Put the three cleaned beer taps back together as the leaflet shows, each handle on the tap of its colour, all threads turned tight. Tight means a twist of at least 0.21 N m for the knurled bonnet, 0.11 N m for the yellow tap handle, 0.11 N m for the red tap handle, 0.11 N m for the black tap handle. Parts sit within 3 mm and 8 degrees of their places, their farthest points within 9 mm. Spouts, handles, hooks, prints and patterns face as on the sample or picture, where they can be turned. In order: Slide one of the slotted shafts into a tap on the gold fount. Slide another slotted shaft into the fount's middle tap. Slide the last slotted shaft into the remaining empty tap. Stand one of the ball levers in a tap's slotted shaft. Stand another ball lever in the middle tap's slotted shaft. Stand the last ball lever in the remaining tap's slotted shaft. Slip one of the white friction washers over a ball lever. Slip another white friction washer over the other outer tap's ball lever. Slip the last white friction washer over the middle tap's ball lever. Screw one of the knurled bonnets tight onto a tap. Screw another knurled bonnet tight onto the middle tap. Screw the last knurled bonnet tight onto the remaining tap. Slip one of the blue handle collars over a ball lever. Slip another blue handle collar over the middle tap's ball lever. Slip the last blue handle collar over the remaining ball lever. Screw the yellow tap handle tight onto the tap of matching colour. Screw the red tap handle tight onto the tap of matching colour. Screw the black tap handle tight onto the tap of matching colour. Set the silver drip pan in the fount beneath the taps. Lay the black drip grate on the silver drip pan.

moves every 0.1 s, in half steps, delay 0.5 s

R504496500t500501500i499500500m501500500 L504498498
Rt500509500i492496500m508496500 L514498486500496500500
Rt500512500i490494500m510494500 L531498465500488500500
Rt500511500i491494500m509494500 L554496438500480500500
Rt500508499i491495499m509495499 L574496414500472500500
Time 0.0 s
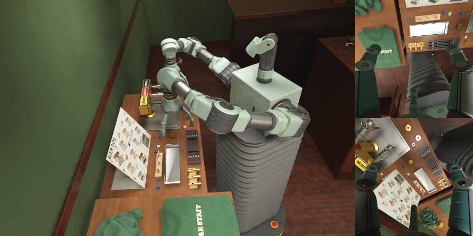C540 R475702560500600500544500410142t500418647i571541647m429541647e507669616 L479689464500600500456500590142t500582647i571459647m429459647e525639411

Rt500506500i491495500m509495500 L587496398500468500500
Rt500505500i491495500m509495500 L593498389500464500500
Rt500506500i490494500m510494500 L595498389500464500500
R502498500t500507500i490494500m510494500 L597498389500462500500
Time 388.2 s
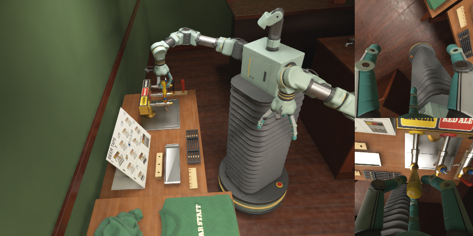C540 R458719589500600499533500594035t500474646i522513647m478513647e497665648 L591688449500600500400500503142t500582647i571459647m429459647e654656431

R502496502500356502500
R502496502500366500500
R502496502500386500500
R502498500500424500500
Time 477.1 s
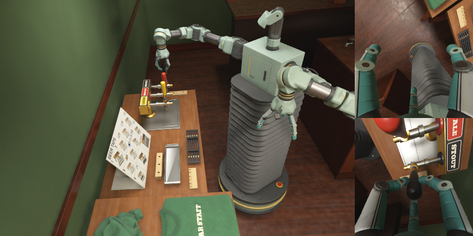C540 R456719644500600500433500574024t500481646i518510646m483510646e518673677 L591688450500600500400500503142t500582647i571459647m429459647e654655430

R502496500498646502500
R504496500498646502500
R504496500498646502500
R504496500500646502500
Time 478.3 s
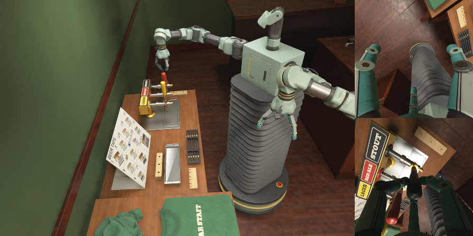C540 R456719644499600501600501494024t500481646i518510646m483510646e517676677 L591688450500600500400500503142t500582647i571459647m429459647e654655430

R502496500500646500500
R504496500498646502500
R502496500498646502500
R504496500498646502500
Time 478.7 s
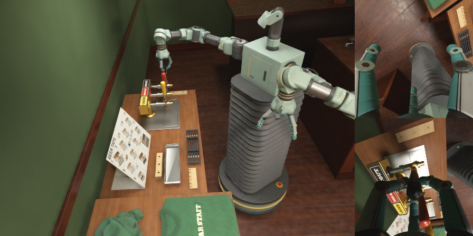C540 R456719644499600501564502423024t500481646i518510646m483510646e517676677 L591688450500600500400500503142t500582647i571459647m429459647e654655431

R504496500498646502500
R504496498498640502500
R502496498500626502500
R502496498500600500500
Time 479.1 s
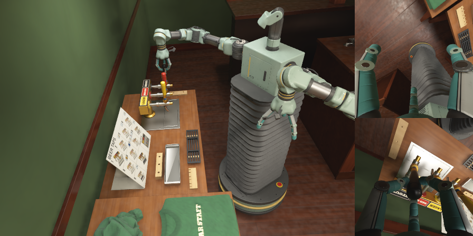C540 R456719644500600502488502401024t500481646i518510646m483510646e517677676 L591688450500600500400500503142t500582647i571459647m429459647e654655431

R502496500500562500500
hold
hold
hold
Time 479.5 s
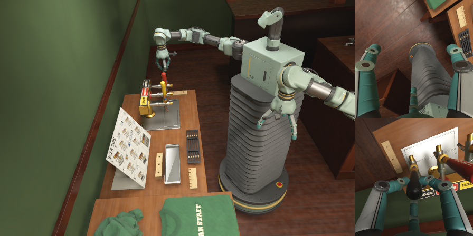C540 R456719644500600501420500440024t500481646i518510646m482510646e517678676 L591688450500600500400500503142t500582647i571459647m429459647e654655431

hold
Rt500510495i487494494m513493494
Rt500504498i494497498m505497498
Rt500499500i501500500m499500500
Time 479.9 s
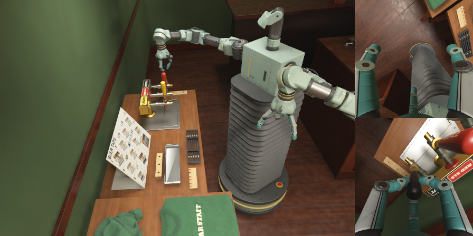C540 R456719644500600501402501480024t500481646i518510646m482510646e516679676 L591688450500600500400500503142t500582647i571459647m429459647e654655431

Rt500498500i501501500m498501500
Rt500497500i502501500m498501500
Rt500497500i502502500m498501500
hold
Rt500498500i501501500
R504496500500498500500t500498500i501500500m499501500
R504496500500474500500i501500500m499501500
